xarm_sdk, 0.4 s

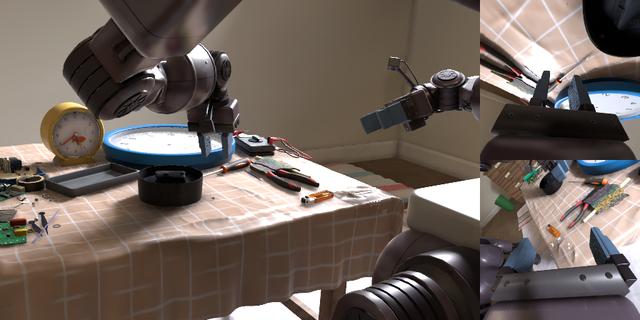R 604 -221 591, 26 89 -38, 86 -39 -32, 94. L 746 78 524, 12 -20 -97, 70 71 -6, 34. Camera -235 610 812, 83 -50 -27, -50 -86 4
right.set_servo_cartesian([603.7, -221.4, 590.5, -140.5, -60.2, 29.9])
right.set_gripper_position(850)
left.set_servo_cartesian([746.0, 78.4, 523.9, -176.4, 13.2, 136.5])
left.set_gripper_position(309)

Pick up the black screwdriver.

right.set_servo_cartesian([603.5, -221.5, 590.5, -140.4, -60.2, 29.8])
left.set_servo_cartesian([794.7, 11.7, 509.4, -179.3, 2.2, 114.9])
